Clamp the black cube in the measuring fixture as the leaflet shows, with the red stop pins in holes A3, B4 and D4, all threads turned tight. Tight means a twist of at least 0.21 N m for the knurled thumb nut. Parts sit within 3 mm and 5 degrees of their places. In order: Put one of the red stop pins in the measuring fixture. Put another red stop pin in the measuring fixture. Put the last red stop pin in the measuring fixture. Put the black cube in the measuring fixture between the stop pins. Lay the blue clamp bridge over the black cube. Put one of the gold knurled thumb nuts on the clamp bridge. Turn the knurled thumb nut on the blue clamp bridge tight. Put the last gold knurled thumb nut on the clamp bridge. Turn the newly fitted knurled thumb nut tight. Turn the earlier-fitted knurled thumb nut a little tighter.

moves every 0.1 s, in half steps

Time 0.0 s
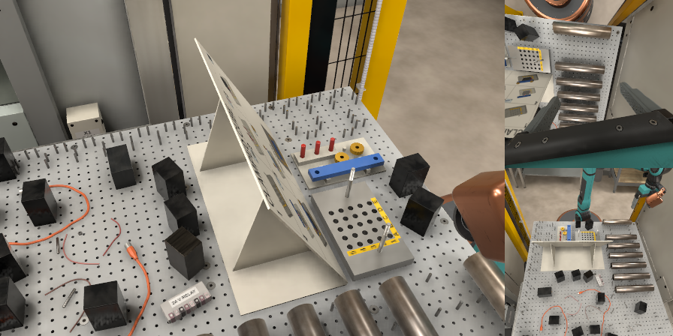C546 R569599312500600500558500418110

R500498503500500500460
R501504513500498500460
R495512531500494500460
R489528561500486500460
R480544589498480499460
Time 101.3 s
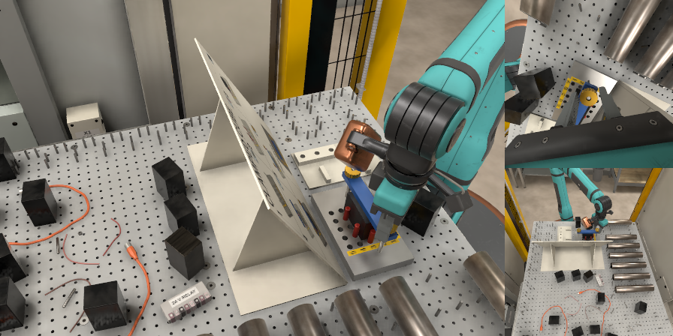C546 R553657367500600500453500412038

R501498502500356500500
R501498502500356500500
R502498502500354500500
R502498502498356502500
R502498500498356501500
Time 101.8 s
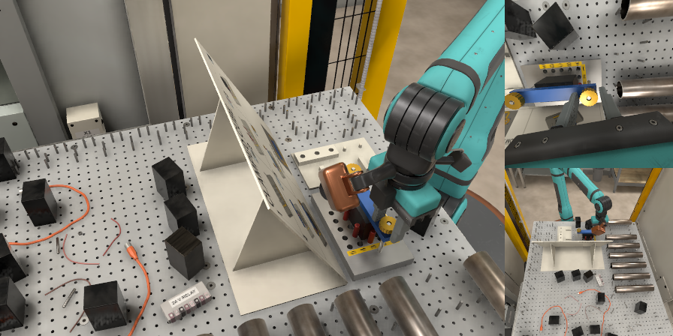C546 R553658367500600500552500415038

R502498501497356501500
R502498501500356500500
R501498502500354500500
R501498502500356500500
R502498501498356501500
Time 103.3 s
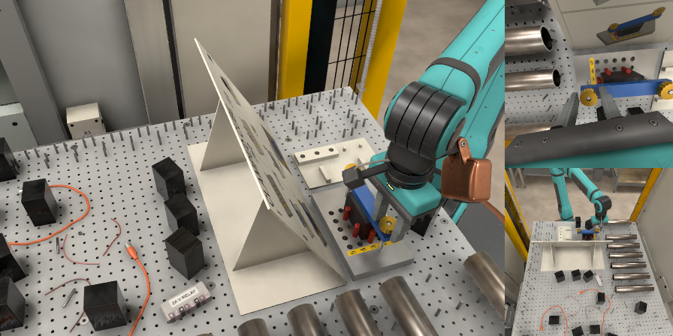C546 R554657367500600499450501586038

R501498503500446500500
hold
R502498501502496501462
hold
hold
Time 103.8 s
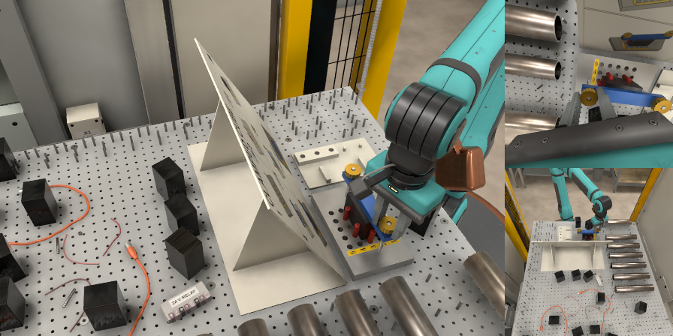C546 R554657367500600500437500578029

hold
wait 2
R502498501500548500500
R502498501500594500500
R500498503500632500500
R501498503500642500500
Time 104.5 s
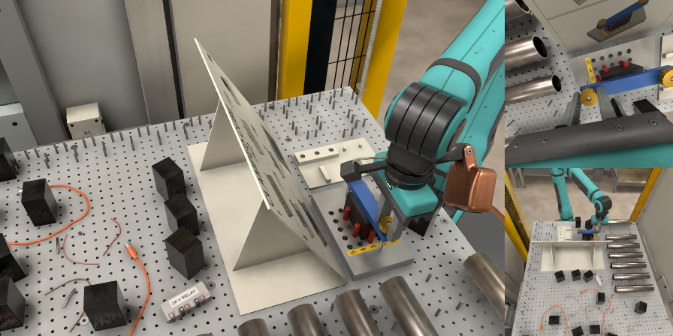C546 R554657367500600500484500599029

R499498502500644500500
R500498502500644500500
R500498502500644500500
R501498502500644500500
R501498502500646500500
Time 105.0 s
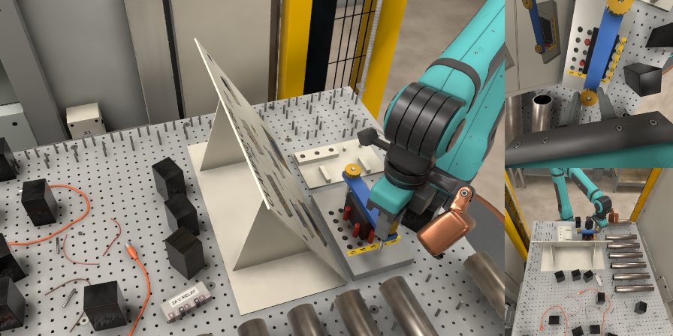C546 R554657367501600500577500564029

R501498501500646500500
R501498503500646500500
R501498503500644500500
R500498502500644500500
R500498502502644500500
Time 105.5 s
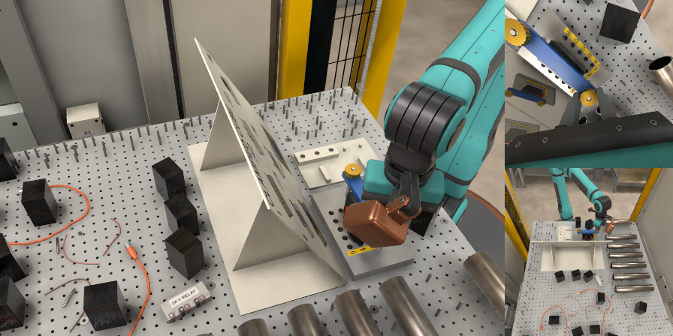C546 R554658367500600499597500475029

R501498502502644499500
R501498502502644499500
R501498502500644500500
R500498503500646500500
R501498503500646500500
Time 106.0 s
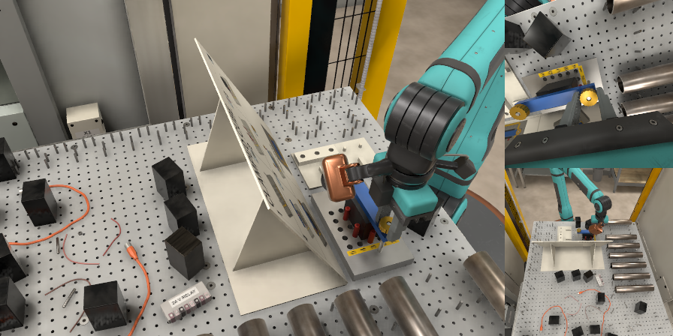C546 R554658367500600499517499401029

R501498502500646500500
R500498502500644500500
R500496502500644500500
R501496502500644500500
R501496502502644499500
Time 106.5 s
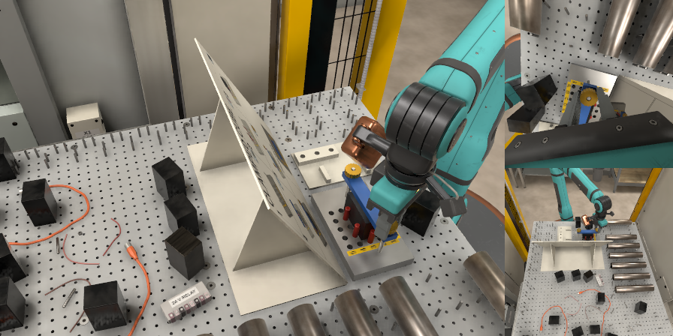C546 R554658367500600499423499436029

R501496501501644499500
R501496503501644498500
R501496503498644499500
R500496502498638500500
R500496502500598500500
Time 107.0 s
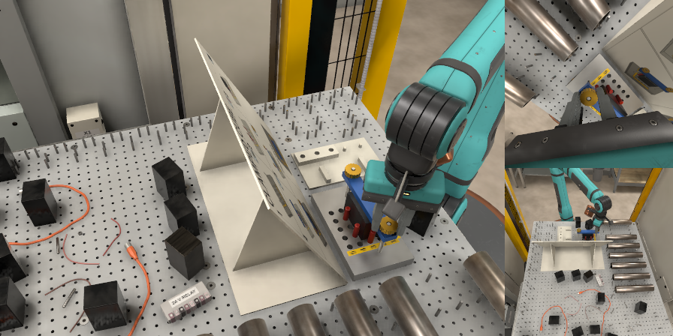C546 R554658367500600500405500533029

R500496502500554498500
hold
hold
hold
R501496502500452500510
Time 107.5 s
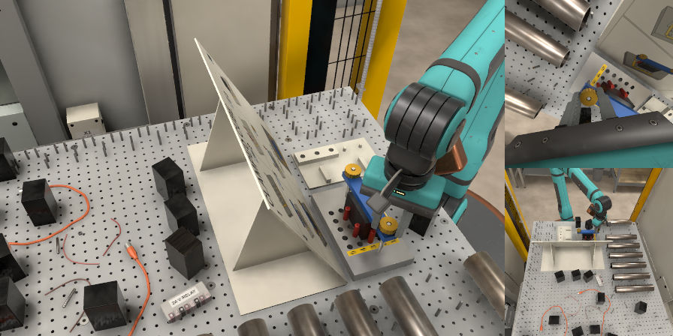C546 R554658367500600500411500546029

R501496502500406500509
R501496502500366500500
R501498502500356500500
R502498502500356502500
R502498500500356502500
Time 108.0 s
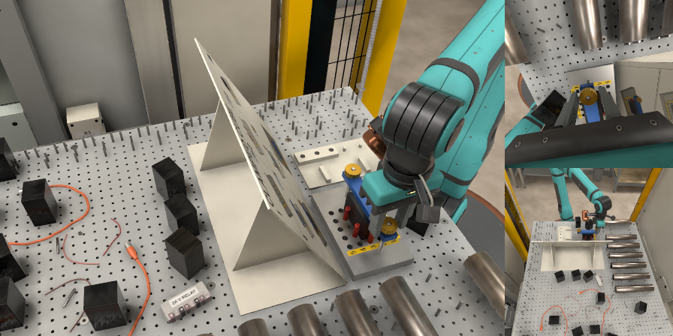C546 R553657367501600500406501466038

R502498501499356502500
R502498501499356502500
R501498501499356501500
R503498501498356501500
R503498501500354500500
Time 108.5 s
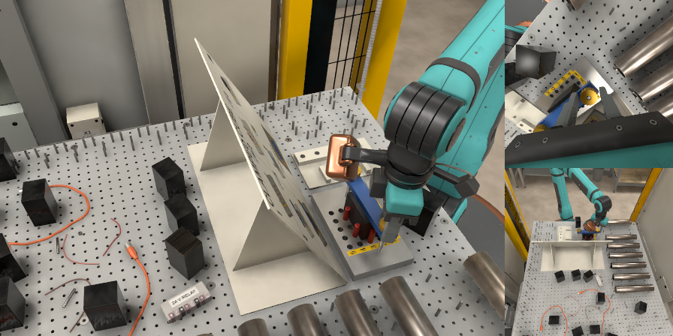C546 R553657367500600500492500400038

R502498502500354500500
R502498502500356502500
R501498502498356501500
R502498501499356502500
R502498501500356500500
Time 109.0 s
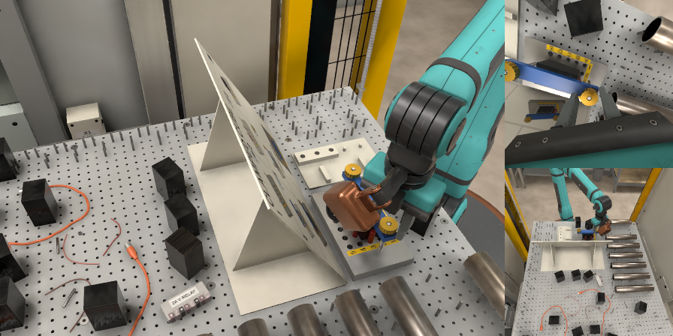C546 R553657367500600500583500444038

R501498502500356500500
R501498502500356500500
R501498502498356501500
R502498502498356500500
R502498500500356500500
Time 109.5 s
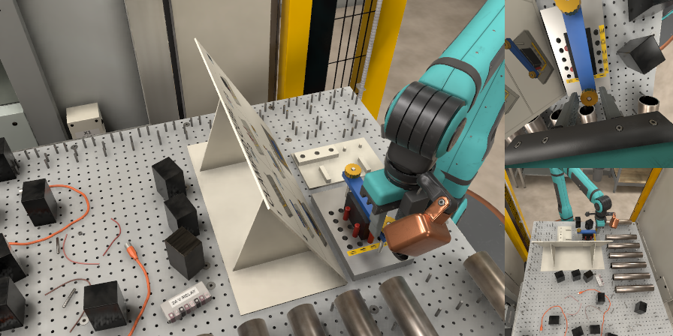C546 R553657367500600500594500533038

R502498501500354500500
R502498501500354500500
R501498501500356500500
R501498502500356500500
R501498502500356500500
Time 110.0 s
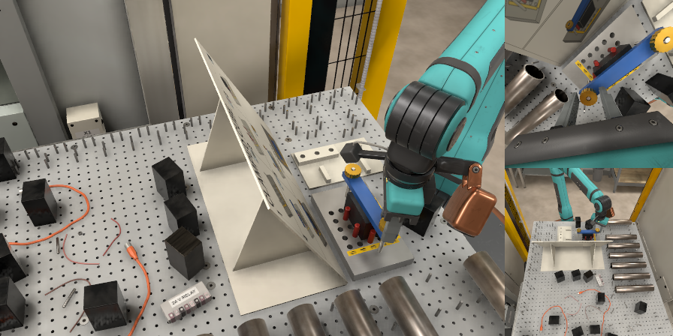C546 R553657367500600499508501600038

R500498502500356500500
R502498500500364500500
R502498500502402500500
R502500501502446501500
hold
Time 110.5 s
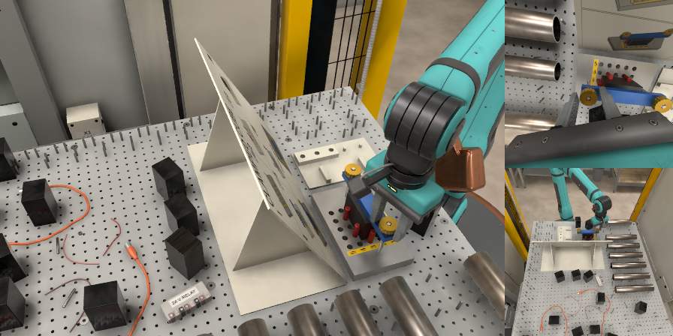C546 R553657367500600500438500578038

R502498501500496500462
hold
hold
hold
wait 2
R502498501500548500500
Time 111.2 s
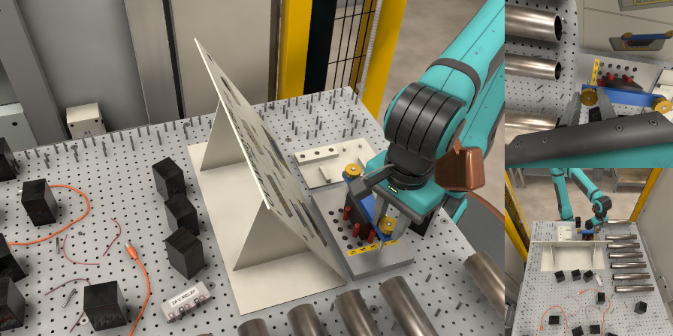C546 R554658367500600500437500578029

R502498501500594500500
R500498503500632500500
R501498503500642500500
R501498502500644500500
R500498502500644500500
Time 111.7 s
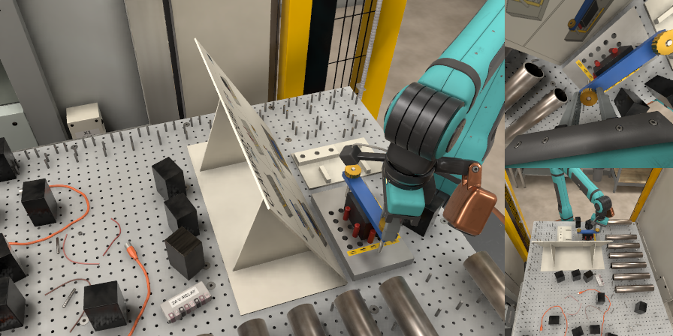C546 R554658367500600500525500597029

R500498502500644500500
R501498502500644500500
R501498502500646500500
R501498501500646500500
R502498501500644500500
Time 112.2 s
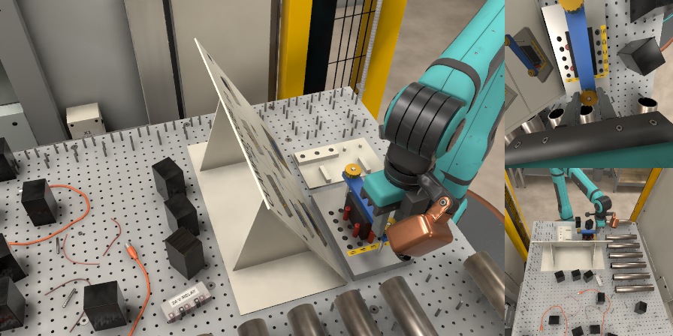C546 R554658367500600499596500527029

R501496503500644500500
R500496502500644500500
R500496502500646500500
R501496502500644500500
R501496502500644500500
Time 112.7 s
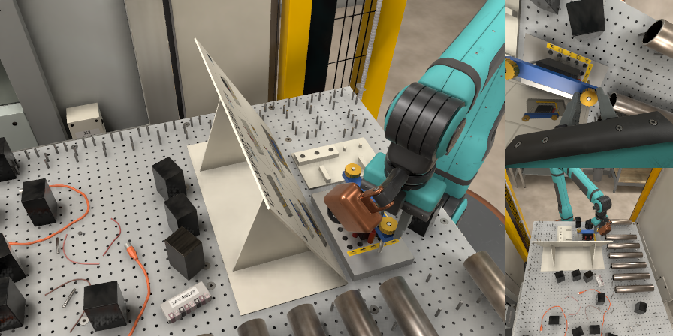C546 R554658367500600499571500430029

R501496502500644500500
R502496501501646498500
R501496503501646498500
R499496502501644498500
R500496502500644500500
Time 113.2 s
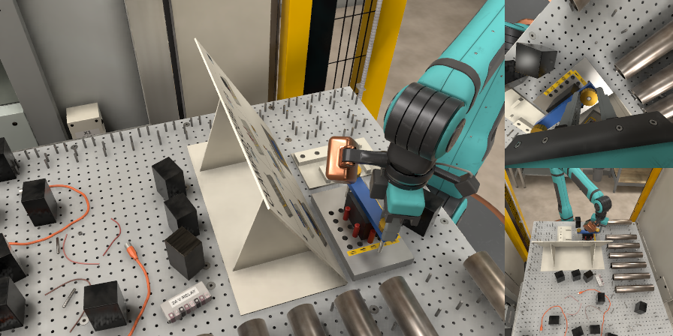C546 R554658367500600499475499403029

R500496502500644500500
R501496502502644499500
R501496502502644499500
R500496503501644499500
R501496503500646500500
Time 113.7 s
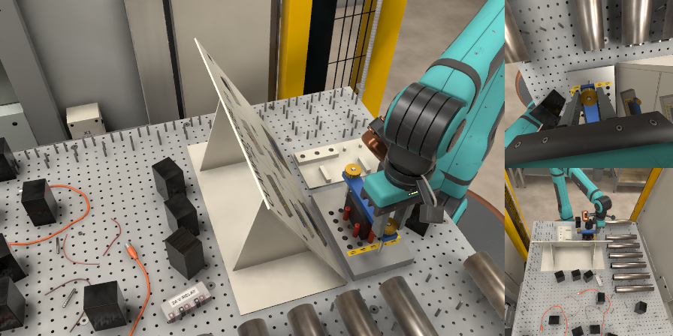C546 R554658367500600499407500463029

R501496503500646500500
R500496502500638498500
R500496502500598498500
hold
R501496502500516500500
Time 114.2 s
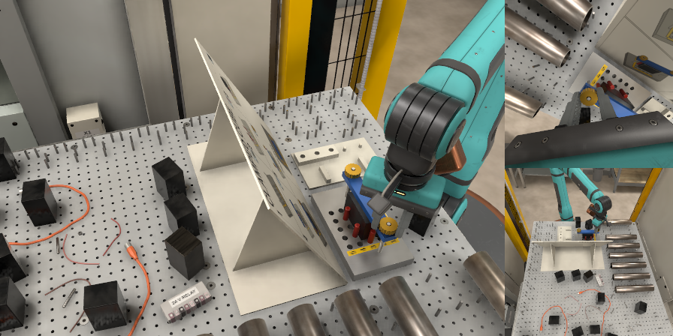C546 R554658367500600500411500545029

hold
hold
R501496502500500500500
R501496502500476500510
R501496502500430500509
R501496502500388500500
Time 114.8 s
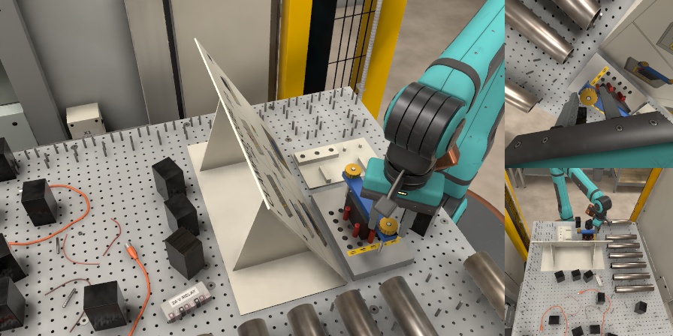C546 R553657367500600500404500526038

R501498502500364500500
R502498502500358502500
R502498502500356502500
R502498500500354502500
R502498501499354502500
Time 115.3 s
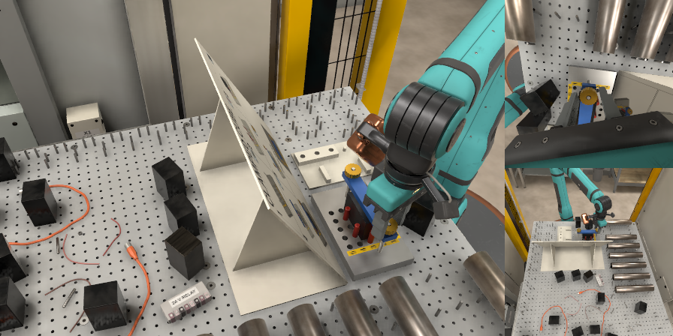C546 R553657367500600500428500431038

R502498501499354502500
R501498502498356501500
R503498501500356500500
R502498501500356500500
R502498502500356500500
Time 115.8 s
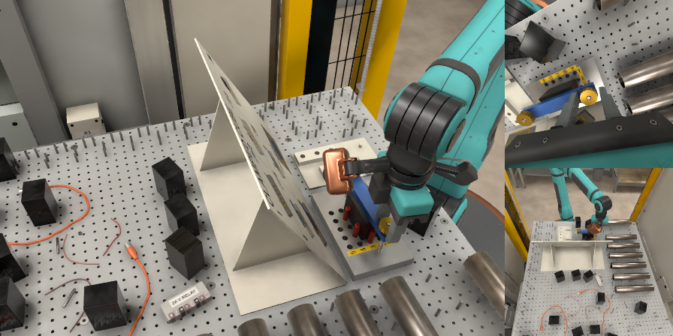C546 R553657367500600500524500403038

R502498502498356502500
R501498503497356501500
R502498501499356502500
R501498501500356500500
R501498502500356500500
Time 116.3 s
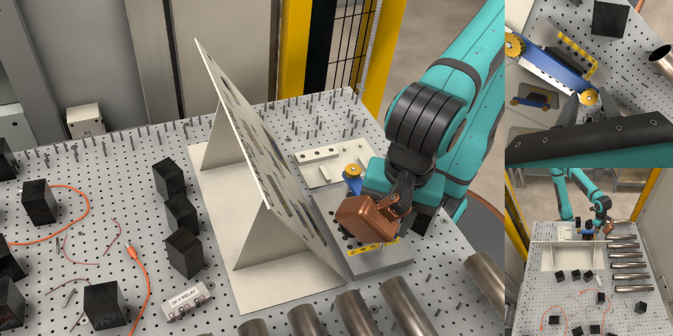C546 R553657367500600500596500472038

R501498502500356500500
R502498502498356500500
R502498500500354500500
R502498500500354500500
R502498501500354500500
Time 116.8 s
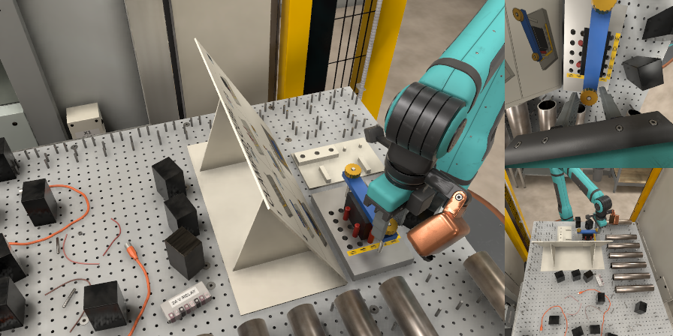C546 R553657367500600500579500561038

R502498501500356500500
R501498502500356500500
R501498502500356500500
R501498502500356500500
R502498500500356500500
